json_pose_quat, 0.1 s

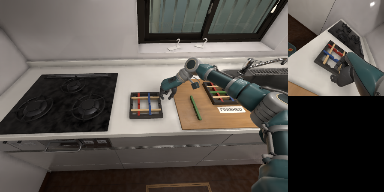R 590 -146 81, -1 2 -100, 1 100 2, 10, tips 15 29 125, 15 64 125, 7 43 73, -10 41 64, -21 39 57. Base. Head -2 47. Camera 134 -7 596, 68 -2 -74, -3 -100 0
{"arm": {"position": [0.590, -0.146, 0.081], "rotation": [0.004, -0.007, -1.000, -0.009], "gripper": 0.010, "thumb": [0.015, 0.029, 0.125], "index": [0.015, 0.064, 0.125], "middle": [0.007, 0.043, 0.073], "ring": [-0.010, 0.041, 0.064], "little": [-0.021, 0.039, 0.057]}, "base": [0.000, 0.000, 0.000], "head": [-0.032, 0.823]}

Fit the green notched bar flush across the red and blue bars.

{"arm": {"position": [0.580, -0.205, 0.082], "rotation": [0.005, -0.005, -1.000, -0.006], "index": [0.015, 0.065, 0.125], "middle": [0.007, 0.043, 0.074], "ring": [-0.010, 0.041, 0.066], "little": [-0.021, 0.039, 0.059]}, "head": [-0.029, 0.824]}
